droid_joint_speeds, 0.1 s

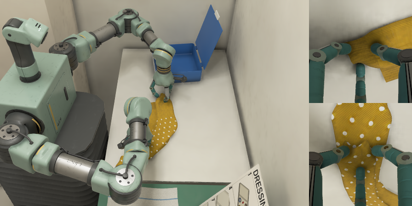R joints 84 15 -85 115 -134 117 125, 386 0 20, 0 0 -100, -44 90 0, 44, tips 0 -30 146, 26 15 147, -26 15 147. L joints 90 63 -94 116 -124 104 -44, 430 328 16, 1 -1 -100, 44 -90 1, 40, tips 0 28 146, 23 -13 146, -25 -14 146. Torso joints 246. Base. Camera 567 -754 1049, -12 70 -70, 99 16 0

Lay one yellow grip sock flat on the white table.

[0.00, 0.00, 0.00, 0.00, 0.00, 0.00, 0.00, 0.69, 0.000, 0.000, 0.000, 0.000, 0.000, 0.000, 0.000, 0.000, 0.000, 0.00, 0.00, 0.00, 0.00, 0.00, 0.00, 0.00, 0.68, 0.000, 0.000, 0.000, 0.000, 0.000, 0.000, 0.000, 0.000, 0.000, 0.000, 0.000, 0.000, 0.00]
